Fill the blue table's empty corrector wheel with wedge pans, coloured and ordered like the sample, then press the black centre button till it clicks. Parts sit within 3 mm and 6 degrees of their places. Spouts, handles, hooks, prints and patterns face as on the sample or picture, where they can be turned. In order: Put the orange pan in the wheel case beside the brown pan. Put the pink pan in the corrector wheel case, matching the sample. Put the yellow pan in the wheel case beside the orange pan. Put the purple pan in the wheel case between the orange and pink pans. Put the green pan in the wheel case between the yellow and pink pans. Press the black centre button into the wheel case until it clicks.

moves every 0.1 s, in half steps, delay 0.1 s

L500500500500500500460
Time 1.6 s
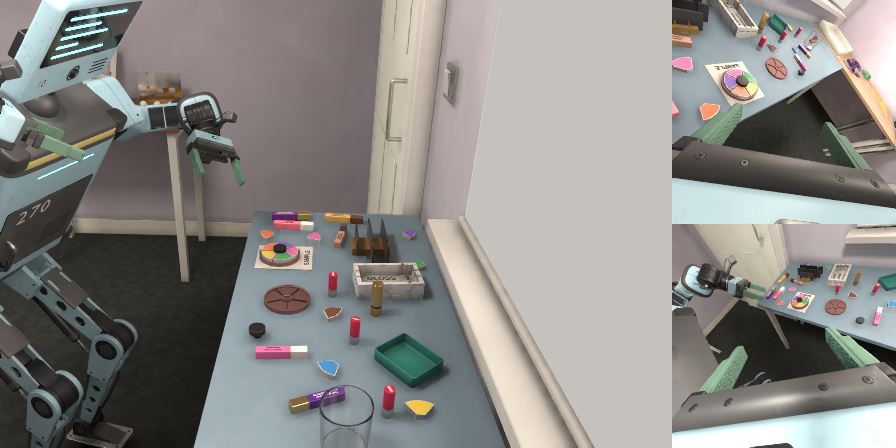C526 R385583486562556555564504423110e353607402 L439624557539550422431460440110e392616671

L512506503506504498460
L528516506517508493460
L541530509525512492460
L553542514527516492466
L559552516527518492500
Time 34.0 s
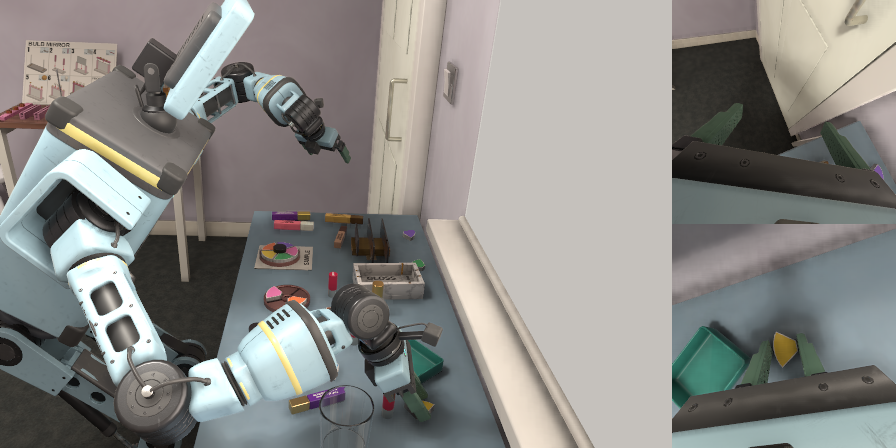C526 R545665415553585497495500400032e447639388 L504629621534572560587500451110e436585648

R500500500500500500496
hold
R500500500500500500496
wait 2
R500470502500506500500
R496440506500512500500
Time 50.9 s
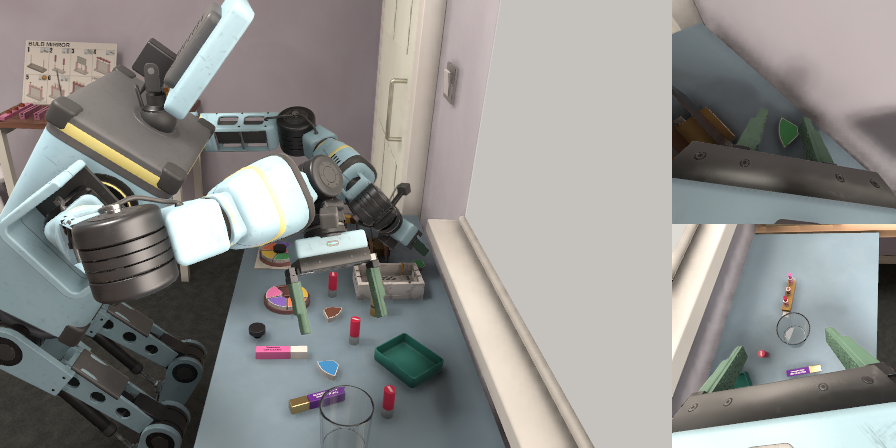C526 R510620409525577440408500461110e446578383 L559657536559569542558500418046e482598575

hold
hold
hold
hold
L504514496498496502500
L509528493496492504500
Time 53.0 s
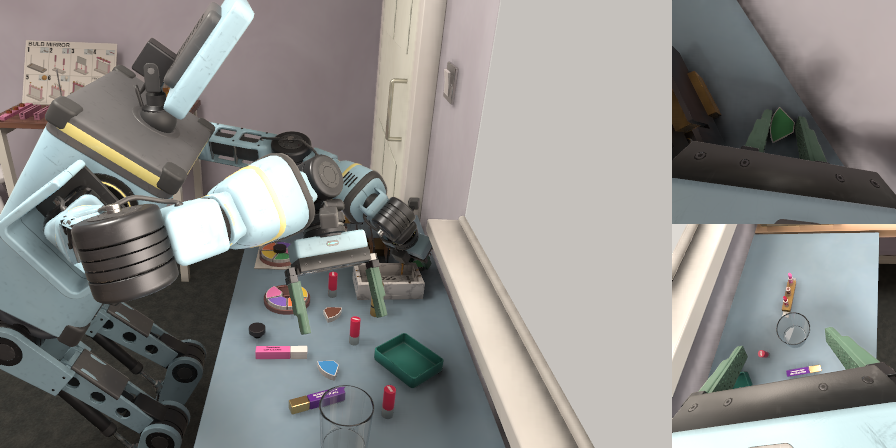C526 R510620409525577440408500461110e446578383 L561665534541577549576500435032e480608556

L500500500500500500496
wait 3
L500498502502508498500
L500496502504516496500
L500494504504520496500
L500492502504520496500
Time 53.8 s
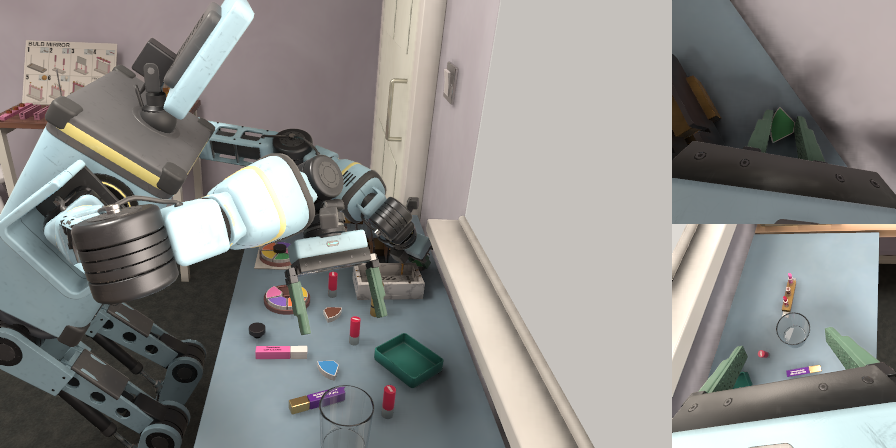C526 R510620409525577441408500461110e446578383 L561664534547575547571500430031e482606562

L498486506506518494500
L493480508507516492500
L491474509505514492500
L487470509504512494500
L478458498502510498500e498458528
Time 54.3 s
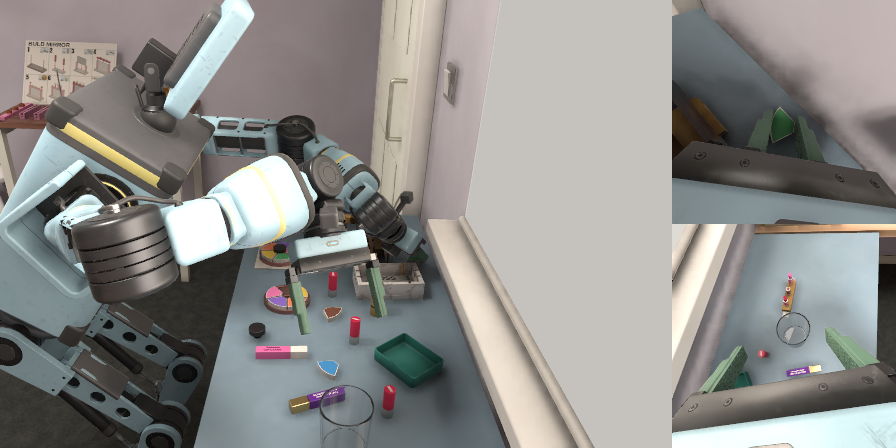C526 R510620409525577441408500461110e446578383 L559659536558569543559500420031e483600573

L463446485500508500500
L444436472500510502500
L428434465498512504500
L417442458498514504500
L411454455500514504500
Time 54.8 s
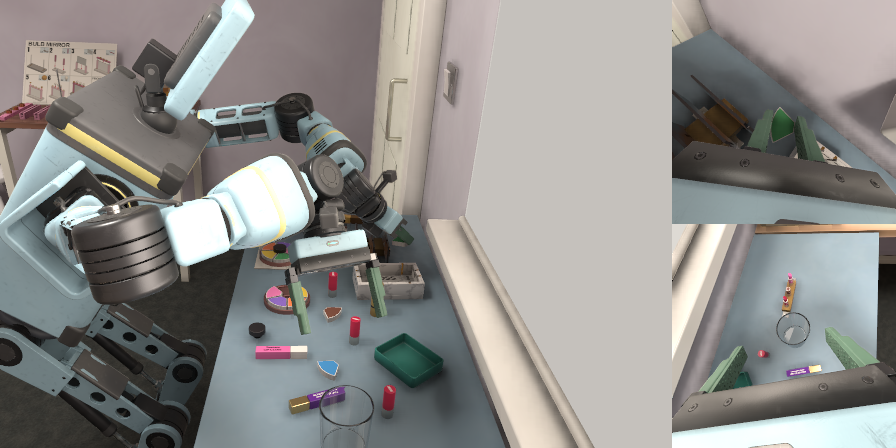C526 R510620409525577441408500461110e446578383 L545643530562570536550499414031e481586580

L405468451500514504500
L403478449498516504500e492470493
L402490449498516506500
L402502449500516506500
L400514446500516504500
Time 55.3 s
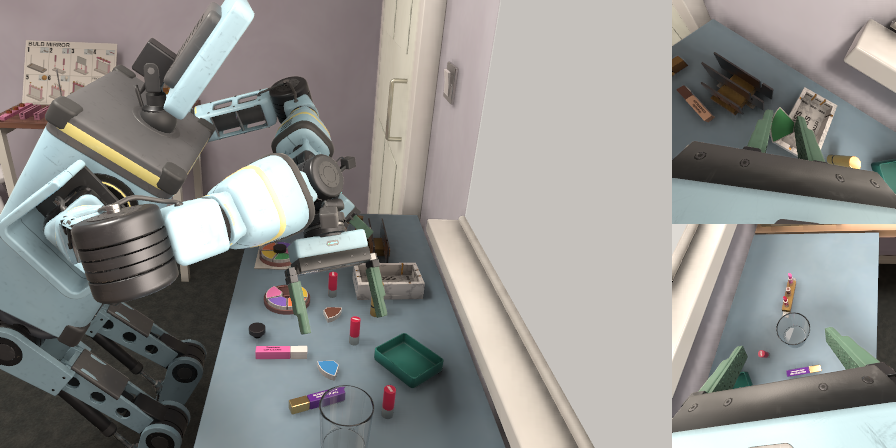C526 R510620409525577441408500461110e446577383 L522637518565572526538500408031e479580579

L402522449500516504500
L405536451498516506500e501508456
L409546453498518506500
L417556456500520506500
L431564463500522506500
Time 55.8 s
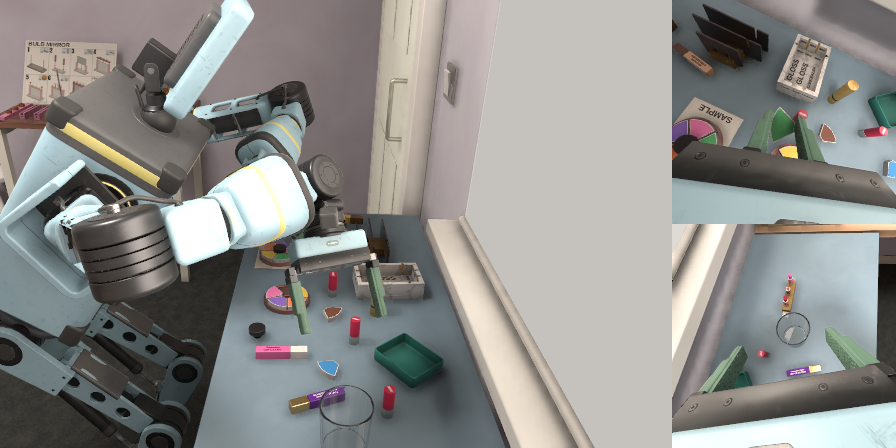C526 R510620409525577440408500461110e446577383 L494645504565575514521500402031e479584566

L452564474500520504500
L473556486500516504500
L488532493500510504500
hold
L500500502
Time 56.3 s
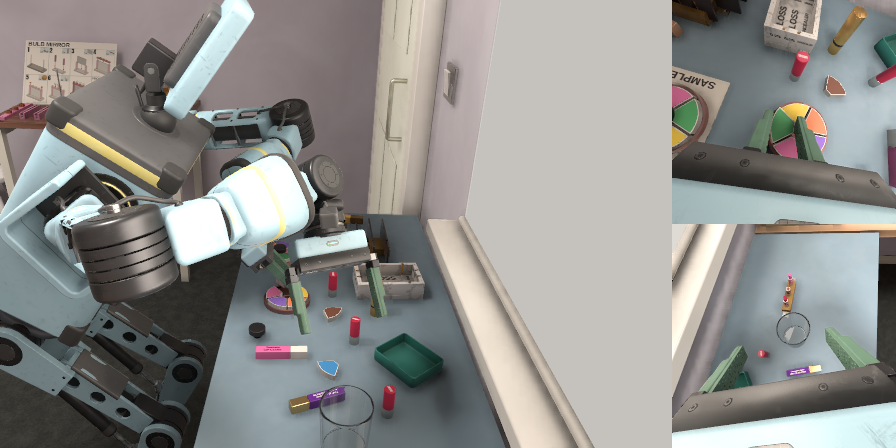C526 R510620409525577440408500461110e446577383 L484658499564577505508500400031e480590562

hold
L500502500
L500512500
L500520502
L500520502
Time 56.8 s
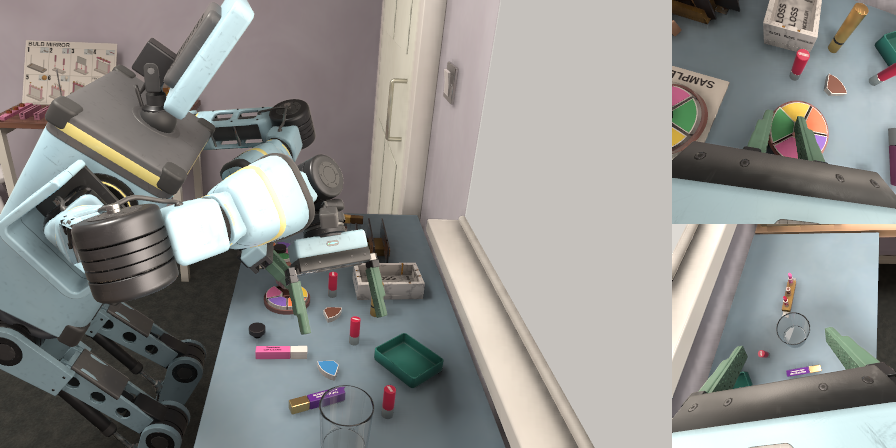C526 R510620409525577440408500461110e446577383 L484660499564577505508500400031e481591562

L500516500
L500510500
hold
hold
hold
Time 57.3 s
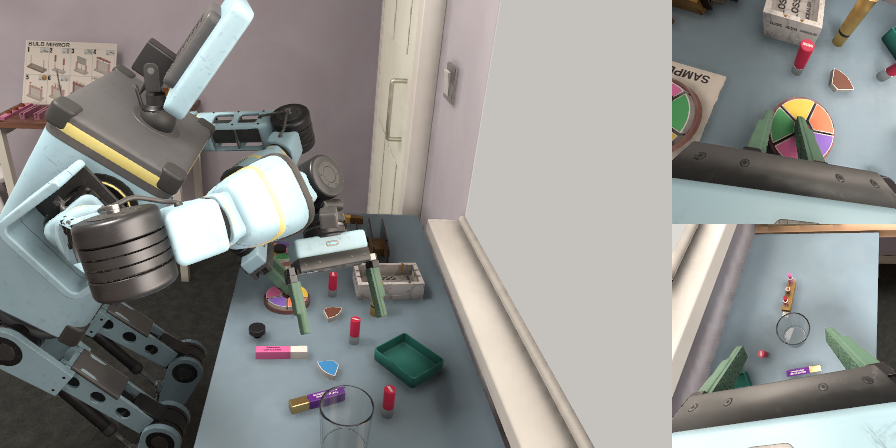C526 R510620409525577441408500461110e446577383 L484663499564577505508500400031e481593562

L500500500500500500510
L500500500500500500506
hold
hold
hold
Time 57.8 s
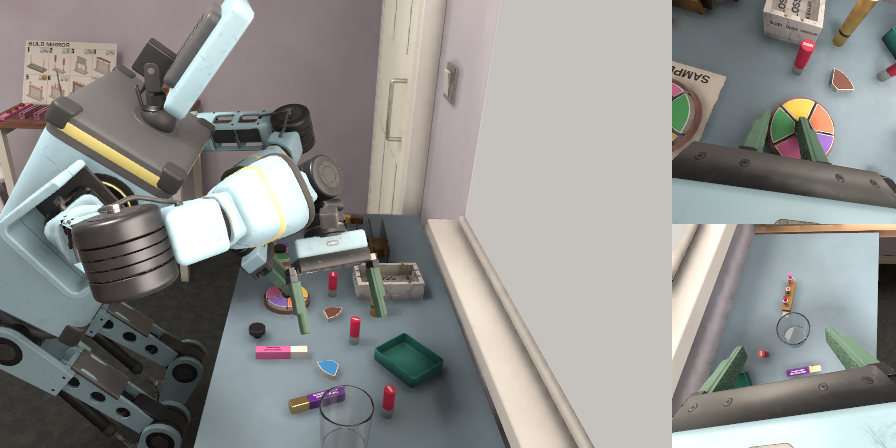C526 R510620409525577440408500461110e446577383 L484663499564577505508500400037e481593562

hold
L500482500500506500500e499480508
L500464496500514498511e497466516
L499462490500524498500e497466520
L495470484500532500500
L494474475500536500500
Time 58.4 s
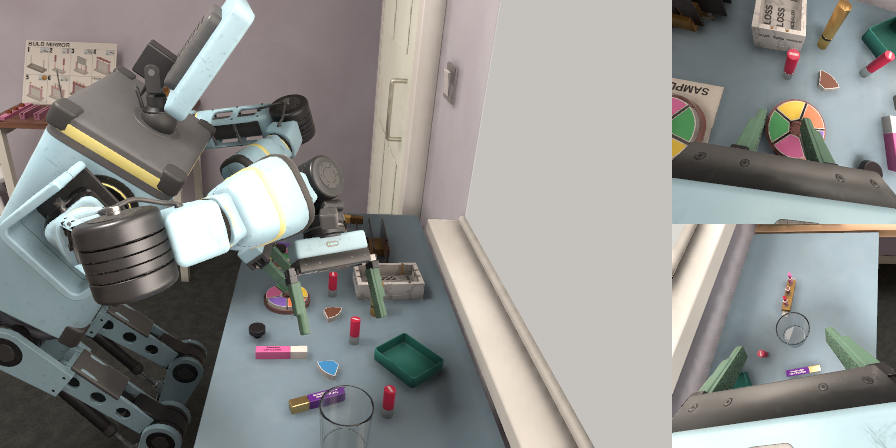C526 R510620409525577440408500461110e446578383 L484656498565576496494500400048e480588564

L490480469500538500500
L489480461498538500500
L487484457498536500500
L485488453500536500500e496488496
L486488449500538498500e496488494
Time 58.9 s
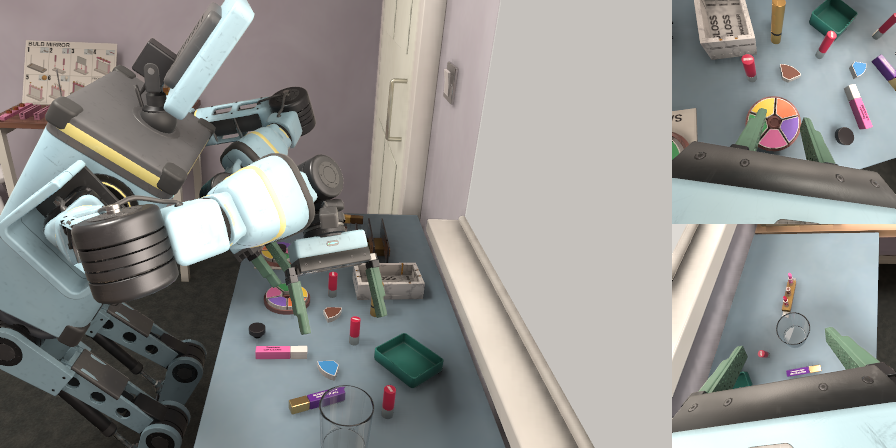C526 R510620409525577440408500461110e446578383 L481651488560576475461500408048e480584568

L486490447498538498500e498494496
L484494447498536500500
L484498447500536500500
L484502447500538500500
L484506451498538500500
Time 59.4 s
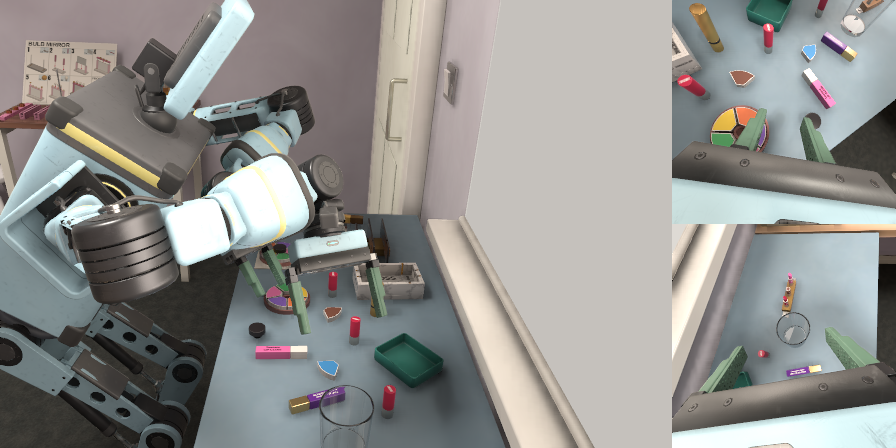C526 R510620409525577440408500461110e446578383 L477649474548575456432501427048e479583566

L483508453498538500500e501506492
L487510459498536500500e500506494
L489512463498536500500e502506500
L488518469498538500500
L492520475498536500500
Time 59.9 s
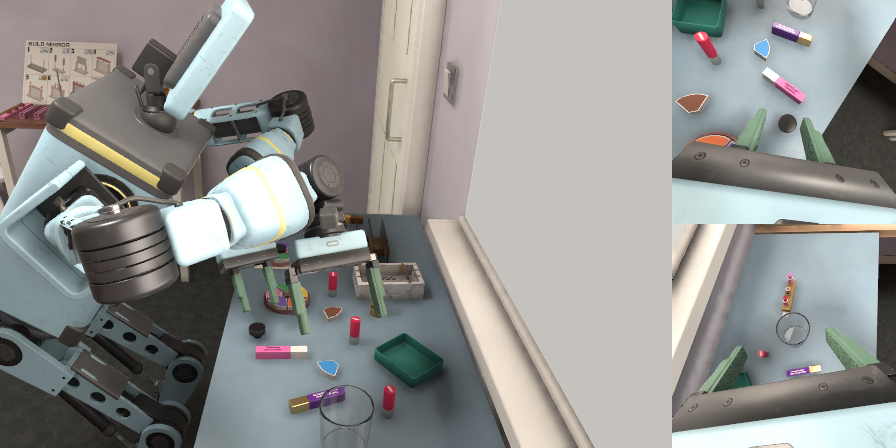C526 R510620409525577440408500461110e446578383 L473652462530574441411500455048e480585564

L493522485500532502500
L497520492500528500500
L498512496498516500500
hold
hold
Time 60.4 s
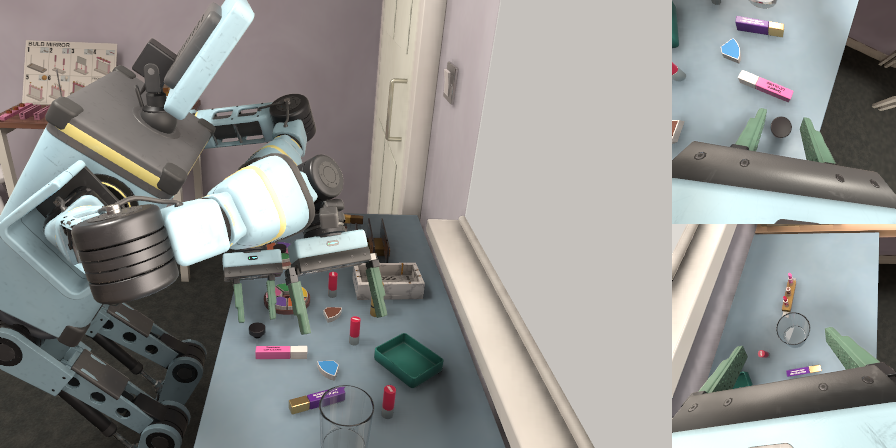C526 R510620409525577440408500461110e446578383 L471657459516574435403500477048e480588565

hold
L500512500502500500500e500502496
L500522500502500500494e501508492
L500524500e502516494
L500520500e504516498
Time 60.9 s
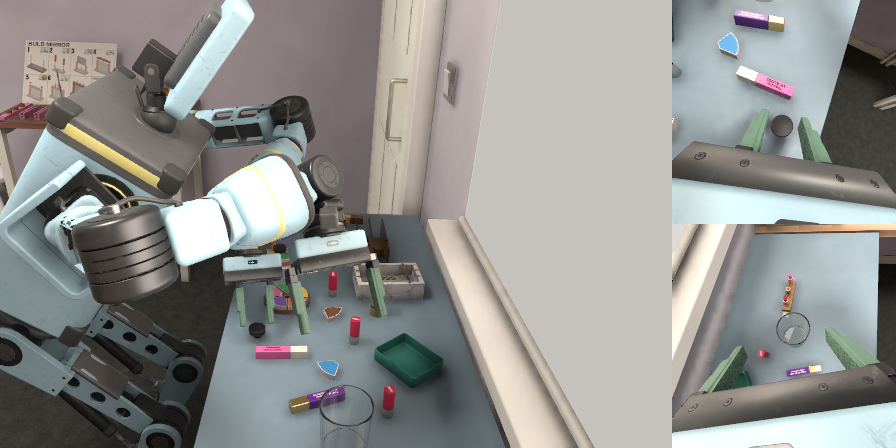C526 R510620409524577440408500461110e446578383 L471660459516575435403500477042e480589564

L500512500
hold
hold
L500500500500500500460
L500500500500502500460
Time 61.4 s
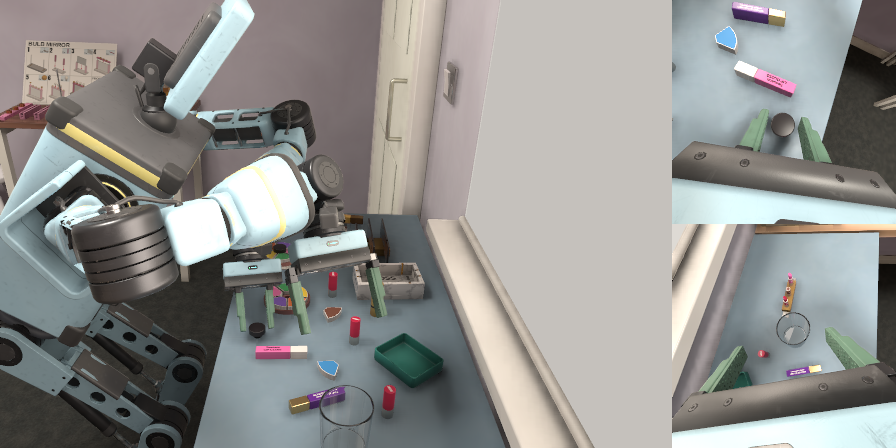C526 R510620409525577440408500461110e446578383 L471662459516574435403500476042e481591564

L500500500500502500464
L502500500500500500500
hold
hold
hold
L500474504500496500500
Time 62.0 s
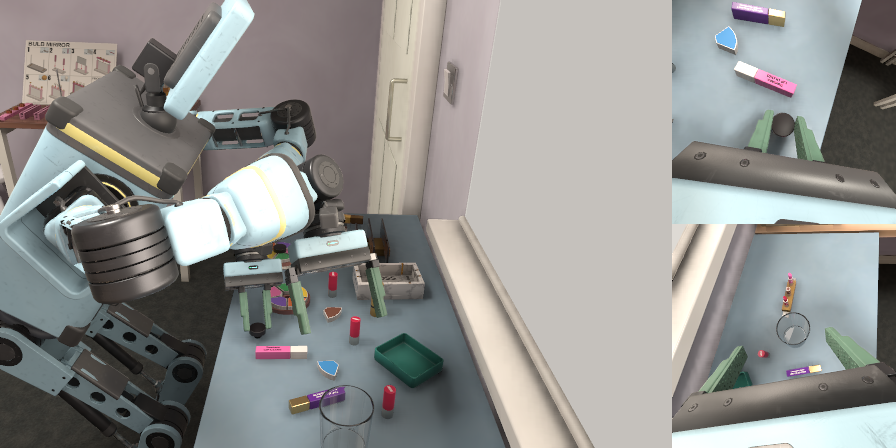C526 R510620409525577440408500461110e446578383 L471662459515574435403500477030e481591564

L505448512500490500500
L515442539500484500500e495456542
L525450568500480500500e493458564
L534468587500478500500e494476580
L535488593500478500500e494490586
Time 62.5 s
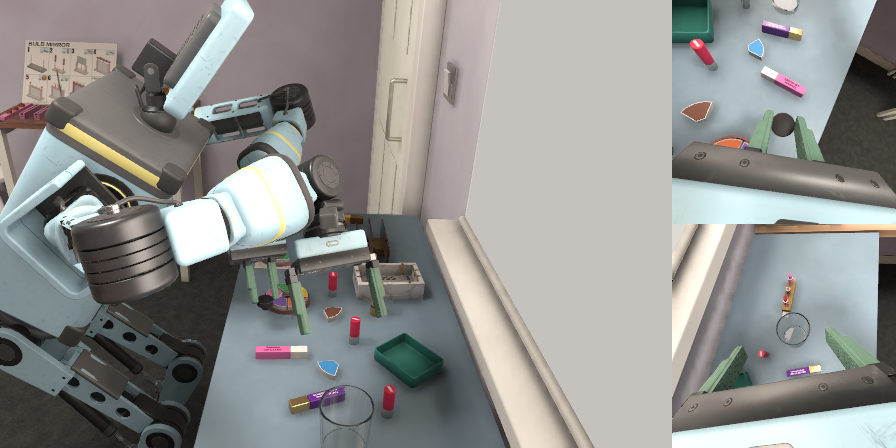C526 R510620409525577441408500461110e446578383 L475650470524574437406500465030e480583573

L534506589500478500500e494504582
L530520580500478500500e495520570
L522534558502480500500e501530546
L514538533502484500500e505532520
L505526512e504522502
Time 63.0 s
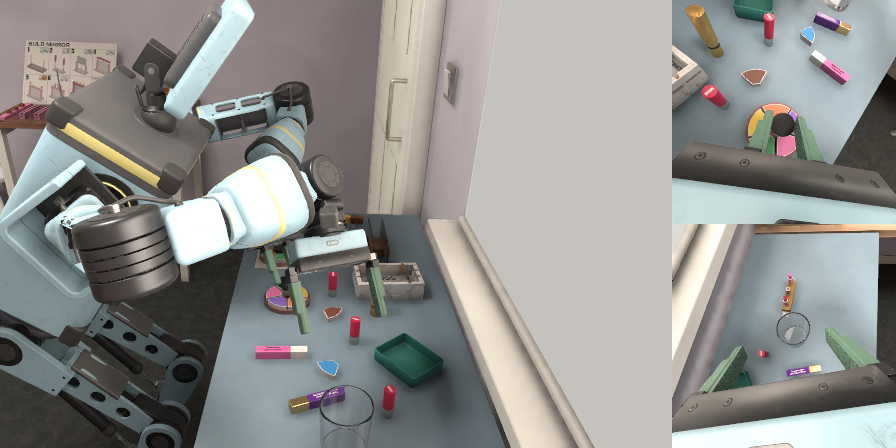C526 R510620409525577441408500461110e446578383 L484655490536574444416500446030e479588592

L502510504500496500500e502508502
L500500500e500500498
Le500498498
hold
hold
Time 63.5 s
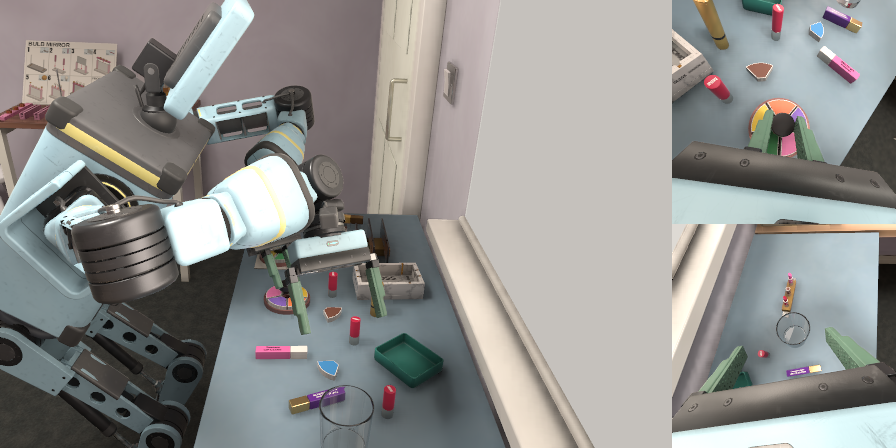C526 R510620409525577440408500461110e446578383 L484656491537574444417500445030e479589592

L502508500
L502516498
L502520498
L500518500
L500518500
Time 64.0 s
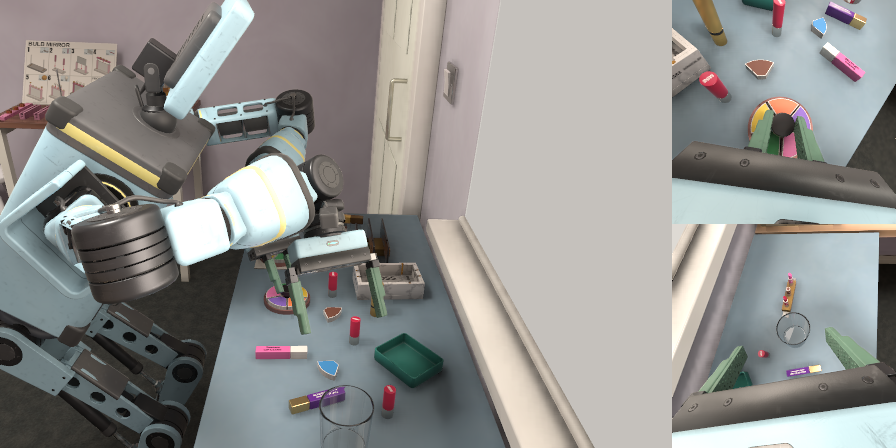C526 R510620409525577441408500461110e446578383 L484660491537574444417500445030e480591592

L500518500
L500526500
L500532500e504516496
L500538500
L500546502
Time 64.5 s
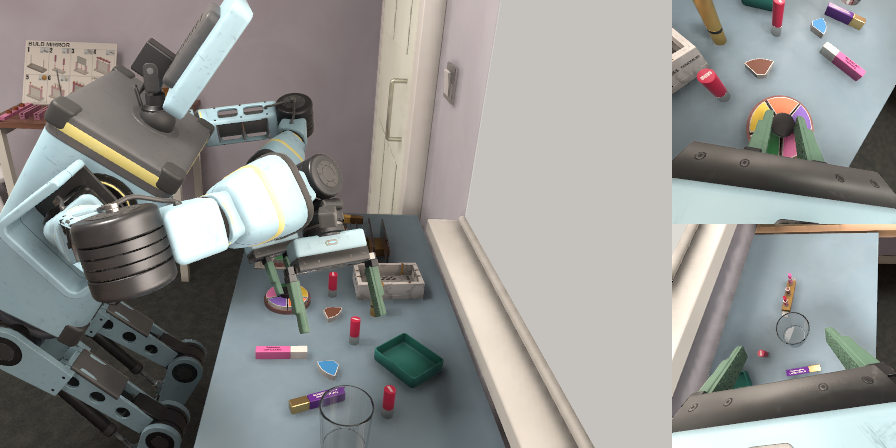C526 R510620409525576440408500461110e446578383 L484660491538573443417500445030e480594592

hold
hold
L500526500
L500506500
L500502500e501482492
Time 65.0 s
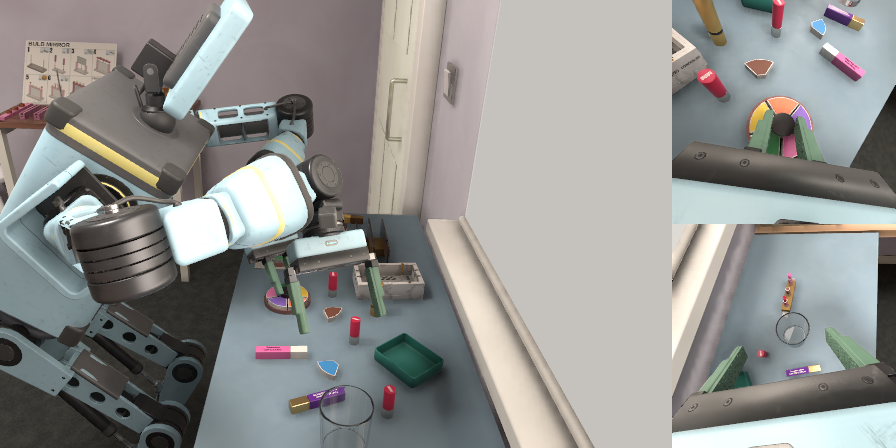C526 R510620409524577440408500461110e446578383 L484660491538573443417500445030e480594593

L500502500504500502516e500486496
Le500496496
hold
R500504500500500500500
hold
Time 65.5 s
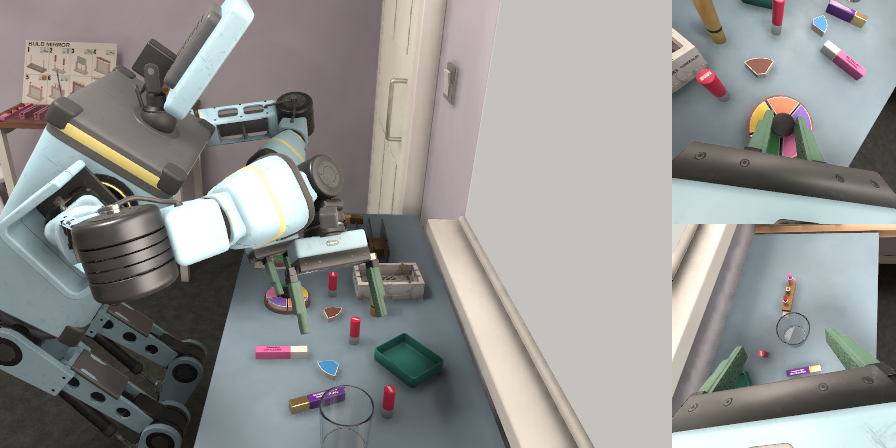C526 R510620409525576440408500461110e446578383 L484660491537574444417500445030e480593592

hold
hold
hold
L500496500
L500478500
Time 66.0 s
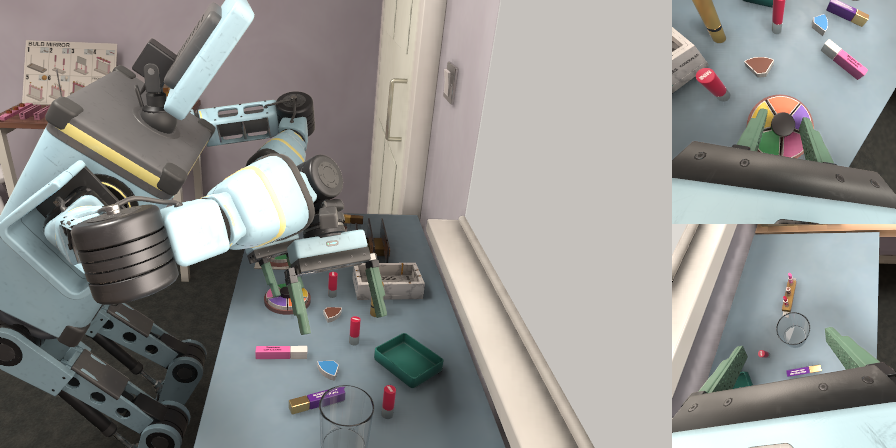C526 R510620409525576441408500461110e446578383 L484661491537574445417500445046e480592592

L500456500e492460503
L500434500e486440505
R500500500 L500422500500500500540e481434509
L500420500500500500540e479440511
L502426500500500500540e477442510
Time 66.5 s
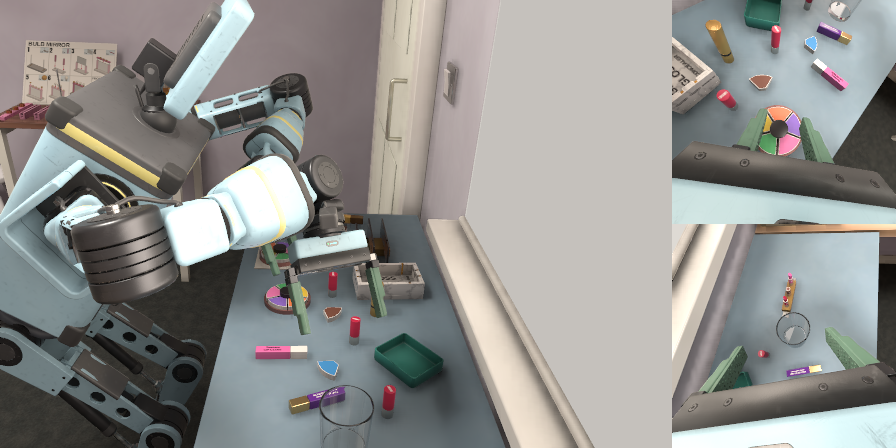C526 R510620409525576441408500461110e446578383 L484645491537574444417501445053e477581593

L502442500500500502540e481458511
L500456498500500500535e486468505
L500476500
hold
hold
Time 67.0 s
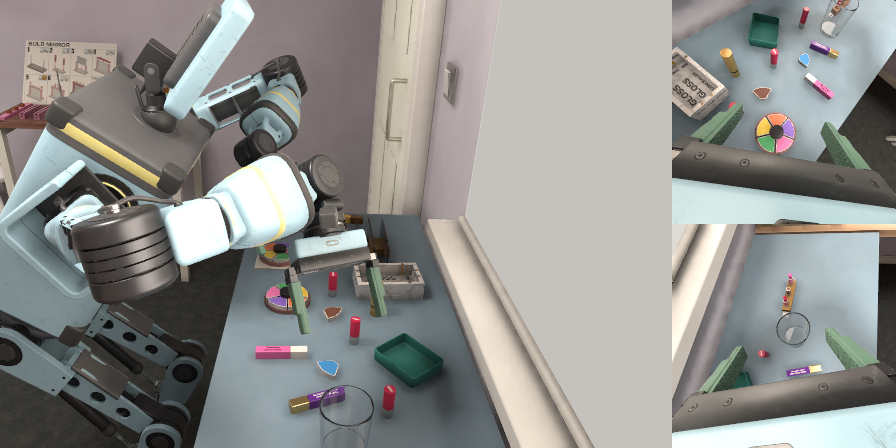C526 R510620409525576441408500461110e446578383 L484633491537575445417501445110e473571595

hold
hold
hold
hold
hold
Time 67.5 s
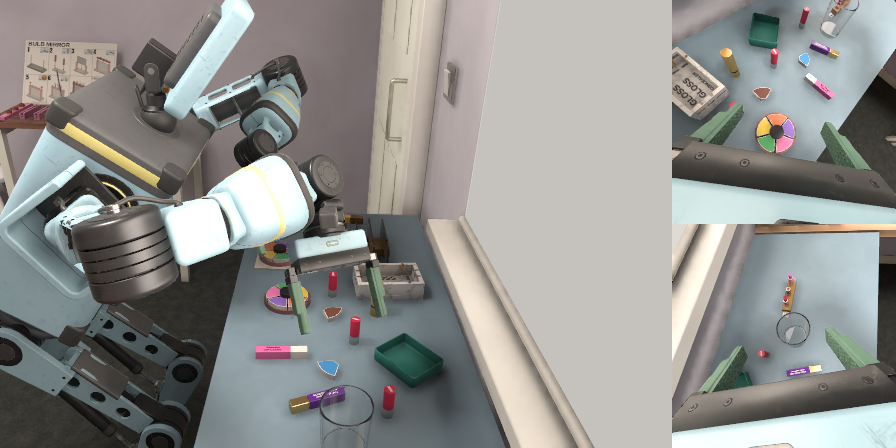C526 R510620409525576441408500461110e446578383 L484633491537574444417501445110e473571595

hold
hold
hold
hold
hold
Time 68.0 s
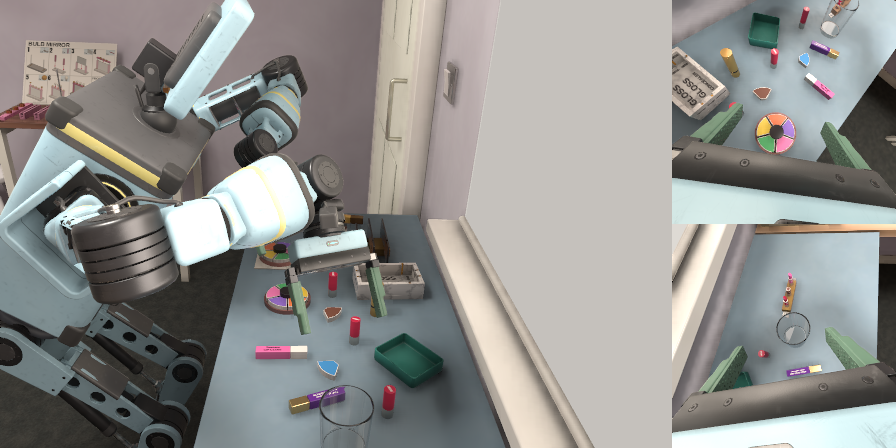C526 R510620409525576441408500461110e446578383 L484633491537574444417501445110e473571595

done
